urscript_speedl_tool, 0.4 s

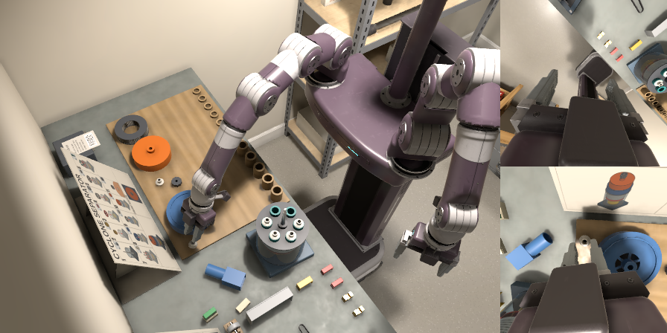R -159 1229 596, -24 94 -25, -71 0 70, 27. L 416 992 414, 0 100 -1, -90 0 44, 94. Base. Camera 1313, 1 82 57, 100 -1 0

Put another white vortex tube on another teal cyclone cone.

speedl(in_tool([-0.001, 0.001, 0.024, 0.00, 0.00, 0.00]), a=5) # right
rq_move(183) # right
speedl(in_tool([-0.001, -0.001, 0.000, 0.00, 0.00, 0.00]), a=5) # left
rq_move(0) # left
set_base([0.000, 0.000, 0.000])
